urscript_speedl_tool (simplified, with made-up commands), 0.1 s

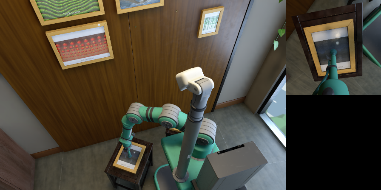R -194 1625 717, -1 100 0, 94 1 -35, 40. Camera 2088, -4 76 65, 100 5 0

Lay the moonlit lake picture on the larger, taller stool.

speedl(in_tool([0.000, -0.001, -0.008, 0.00, 0.00, 0.00]), a=5)
rq_move(0)
